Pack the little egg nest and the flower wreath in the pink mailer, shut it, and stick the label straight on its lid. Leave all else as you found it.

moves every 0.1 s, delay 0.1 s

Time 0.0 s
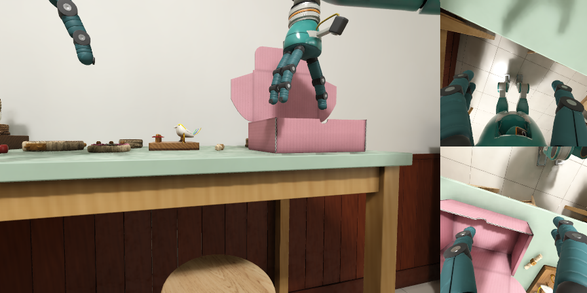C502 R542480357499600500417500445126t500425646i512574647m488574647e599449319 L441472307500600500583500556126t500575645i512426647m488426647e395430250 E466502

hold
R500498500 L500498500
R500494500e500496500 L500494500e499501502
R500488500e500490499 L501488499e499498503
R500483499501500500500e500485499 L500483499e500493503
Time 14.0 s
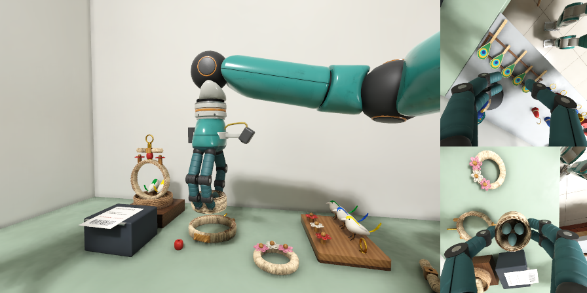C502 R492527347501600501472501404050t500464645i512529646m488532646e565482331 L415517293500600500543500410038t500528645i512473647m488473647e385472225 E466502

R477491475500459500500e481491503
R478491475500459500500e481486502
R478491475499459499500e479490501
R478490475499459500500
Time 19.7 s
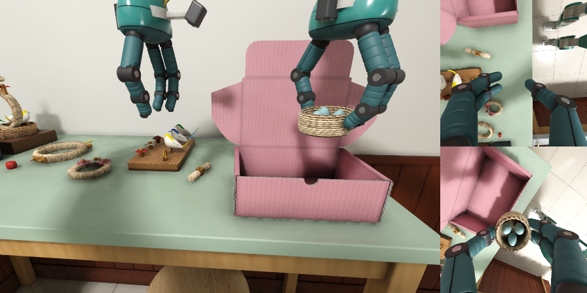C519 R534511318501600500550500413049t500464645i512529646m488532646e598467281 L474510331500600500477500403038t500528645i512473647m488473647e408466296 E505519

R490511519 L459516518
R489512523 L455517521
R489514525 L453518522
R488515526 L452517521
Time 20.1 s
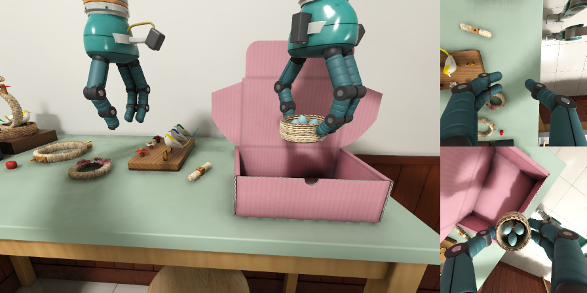C519 R530516327501600500550500413049t500464645i512529646m488532646e592469284 L456517339500600500478500403038t500528645i512473647m488473647e399468292 E505519

R488514525 L452518521501501501500
R489513523 L453518522e488502492
R491511520 L454518522
R492510517501500501500 L454517521
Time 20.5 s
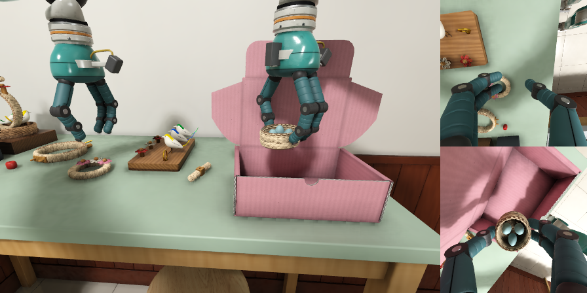C519 R524523338501600500550499413049t500464645i512529646m488532646e582472288 L435525349500600500477500403038t500528645i512473647m488473647e392471287 E505519

R495506510 L458515518
L466513515
L481507509
hold
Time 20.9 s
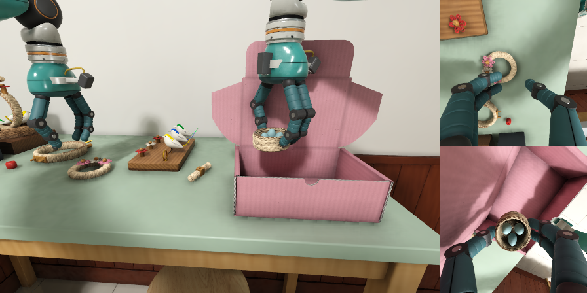C519 R523525341500600500550500413049t500464645i512529646m488532646e578473289 L418532357500600500477500403038t500528645i512473647m488473647e391473286 E505519

hold
Rt500509499i500495500m500490498
R500502500 L500502500
R499513500499500500500 L500512500500501500500
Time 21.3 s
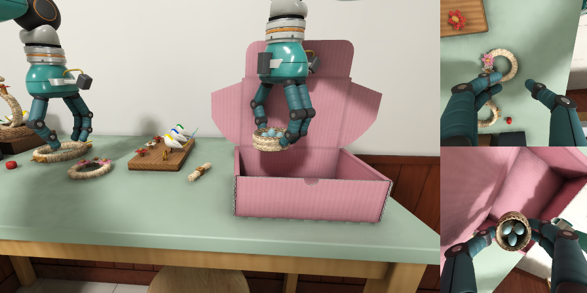C519 R523525341500600501550501413049t500464645i512529646m488532646e578473289 L418532357500600500477500403038t500528645i512473647m488473647e391473286 E505519

R497526500 L501524500
R498533500 L500528500
R499534500 L500526501
R500534500 L500524500
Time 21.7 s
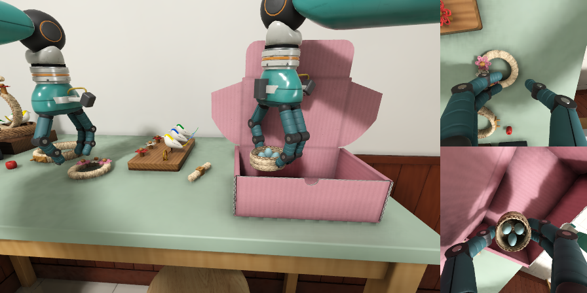C519 R522536341500600500550500413049t500464645i512529646m488532646e577478289 L418541357500600500476500403038t500528645i512473647m488473647e391477286 E505519

R500531500 L500522500
R500523500 L500518500
R500516500t500507499i500496499m500493498e498504500 L500513500
R500509500t500502500i500499500m500498500 L500507499
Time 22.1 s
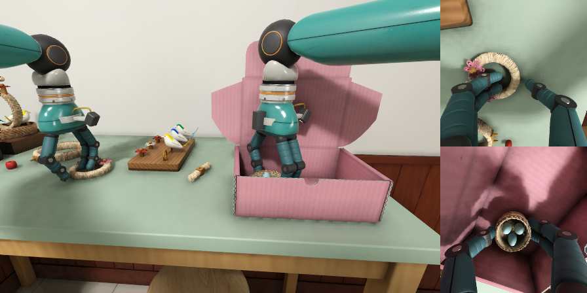C519 R522549341500600499550500413049t500464645i512529646m488532646e575485288 L418551357500600500476500403038t500528645i512473647m488473646e393483286 E505519

R500503500t500499500i500501500m500501500 L500502500
Rt500498500i500502500m500502500
Rt500497500i500504500m500503500
Rt500496500i500505500m500504500
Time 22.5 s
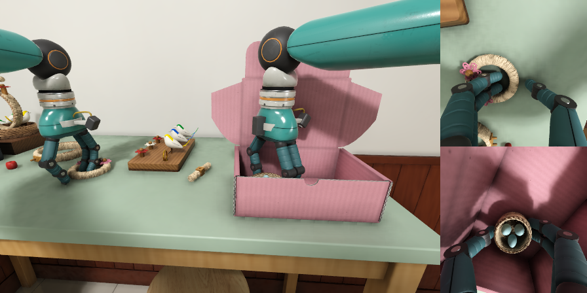C519 R522550341500600500550500413053t500462645i512531646m488534646e575485288 L418552357500600500476500403038t500528645i512473647m488473647e393483286 E505519

Rt500491500i500511500m500510500
Rt500494500i500510500m500508500
Rt500498500
Rt500498500i500506500m500504500 Lt500496500i500505500m500505500
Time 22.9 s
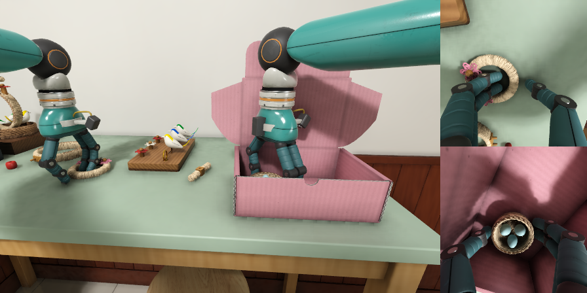C519 R522550341500600500550500413069t500455645i512541646m488542646e575485288 L418551357500600500476500403038t500528645i512473647m488473646e393483286 E505519

Ri500505500m500504500
Lt500496500i500505500m500505500
Lt500496500i500505500m500505500
Lt500496500i500505500m500505500
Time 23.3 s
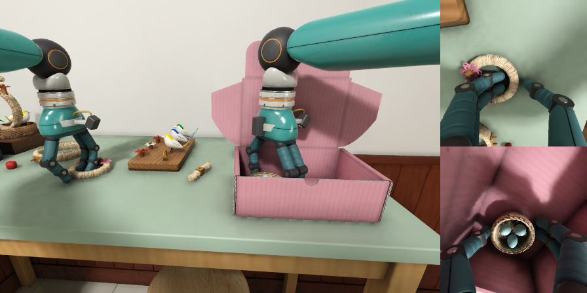C519 R522550341500600500550500413075t500453645i512546646m488546646e575485288 L418551357500600500476500403029t500524645i512478646m488478646e393483286 E505519

Lt500496500i500505500m500505500
Lt500496500i500505500m500505500
Lt500496500i500505500m500505500
Lt500496500i500505500m500505500
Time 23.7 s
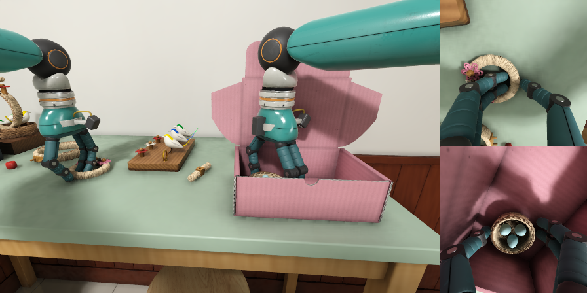C519 R522550341500600500550500413076t500453645i512546646m488546646e575485288 L418551357500600500476500403019t500519645i512483647m488483647e393483286 E505519

Lt500501500i500505500m500505500
Lt500498499i500502499m500502499
Lt500494498i500503498m500503498
Lt500490497i500504498m500504498
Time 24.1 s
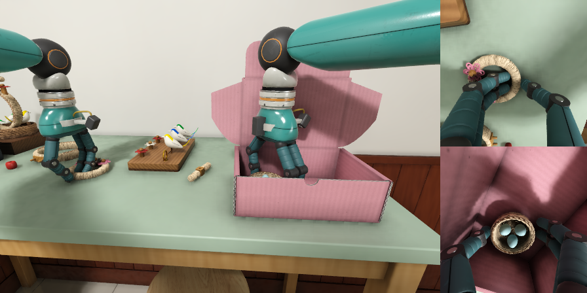C519 R522550341500600500550500413076t500453645i512546646m488546646e575485288 L418551357500600500476500403016t500519645i512486647m488486647e393483286 E505519

hold
R500498500 L501496499i500506498m500506498
R500493500 L505481497499501500500m500507498e497487500
R500485500 L512467494500502500500
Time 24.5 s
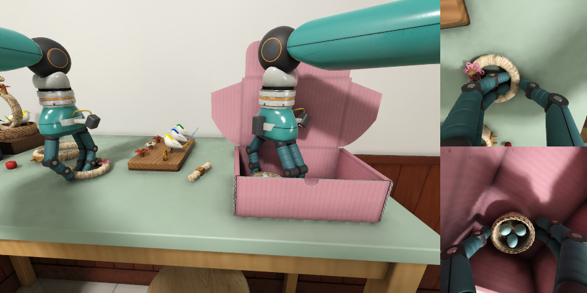C519 R522549341500600500550500413076t500453645i512546646m488546646e575485288 L418550356500600500476500403014t500517645i512486646m488485646e393483286 E505519

R500475500 L527469486500505500500
R500467500t500505500i500495500m500494500 L542478479500509500500
R500460500t500512500i500488500m500487500 L550484478499511500500
R504460498500501500500t500512500i500488500 L552487479499511500500
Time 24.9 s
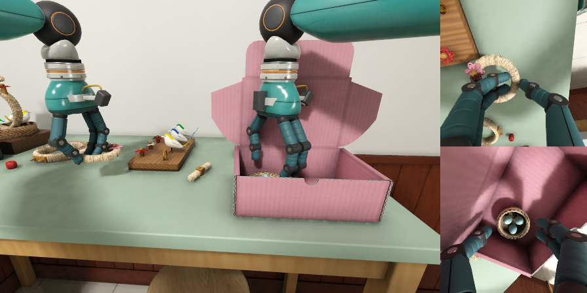C519 R522537341500600500550500413071t500455645i512544646m488544646e576480289 L432538350500600501466500406014t500517645i512486646m488486646e391476286 E505519

R517469493500505502500t500512500i500488500m500488500 L554487483500510499500e517496512
R531480487500508503500t500512500i500488500m500488500 L554484486500510499500e523494515
R543482483500511504500t500512500i500488500m500489500 L555482488499510500500
R548479482499512506500t500512500i500488500m500489500 L555482490499511500500
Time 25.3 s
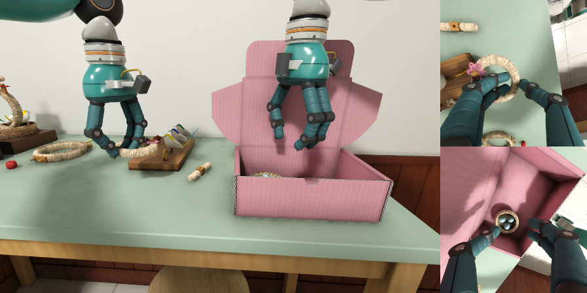C519 R531524337497600501542502409041t500471645i512529646m488529646e585474287 L456531342500600500451500413013t500516645i512486646m488486646e398475291 E505519

R550477486499513506500t500502500i500499500m500500501 L554483490500511499500
R550475493499513505500t500504499i500497500m500497500e538486475 L554483490500510499500
R548472502499512505500t500504500i500496500m500497500 L555484491500510500500
R547469510498512506500i500495500m500495500 L556487493500510500500
